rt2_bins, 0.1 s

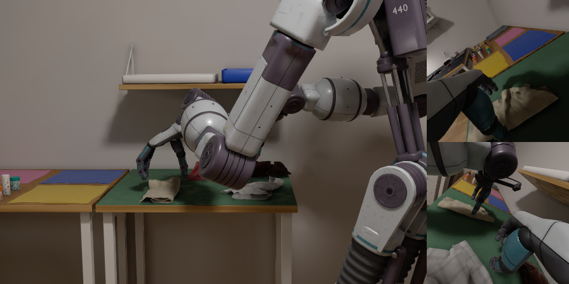R 550 -104 865, 17 4 -98, 94 29 18, 45, tips 21 25 154, 30 90 155, 6 90 154. L 698 111 823, 0 0 -100, -74 -67 0, 108, tips 21 6 153, 30 -122 155, 6 -122 154. Base. Camera -784 1398 1202, 69 -71 -14, -72 -70 -1

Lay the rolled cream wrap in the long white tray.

0 128 128 128 128 128 128 160 128 128 128 128 128 128 128 128 128 127 128 127 128 128 128 28 128 126 128 128 129 128 128 130 128 128 128 128
